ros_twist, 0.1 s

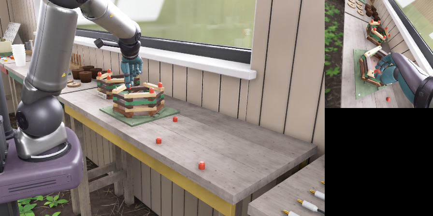R 371 262 142, 1 4 -100, 31 95 4, 9, tips 15 38 124, 22 64 125, 3 61 125, -10 40 66, -22 39 60. Base. Camera 91 -819 422, 34 88 -32, 93 -36 -1

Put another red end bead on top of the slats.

twist: {linear: {x: 0.000, y: 0.005, z: -0.023}, angular: {x: 0.00, y: 0.00, z: 0.00}}
gripper: {position: 0.000}
thumb: {thumb_x: 0.000, thumb_y: 0.000, thumb_z: 0.000}
index: {index_x: 0.000, index_y: 0.000, index_z: 0.000}
middle: {middle_x: 0.000, middle_y: 0.000, middle_z: 0.000}
ring: {ring_x: 0.000, ring_y: 0.000, ring_z: 0.000}
little: {little_x: 0.000, little_y: 0.000, little_z: 0.000}
cmd_vel: {linear: {x: 0.000, y: 0.000}, angular: {z: 0.00}}
